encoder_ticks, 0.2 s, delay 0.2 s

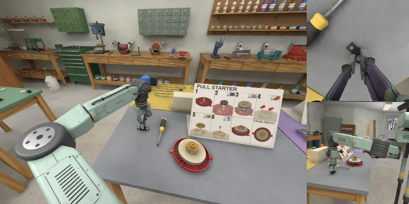R joints -77 102 84 102 -103 -94 -77, 678 206 40, 0 0 -100, -78 63 0, 10. Torso joints 581. Base. Camera 242 23 510, 80 22 -55, 26 -97 0
1175,3203,3000,3208,878,983,1168,10,581,0,0,2048

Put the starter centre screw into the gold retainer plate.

1175,3206,2996,3207,875,980,1167,0,581,0,0,2048
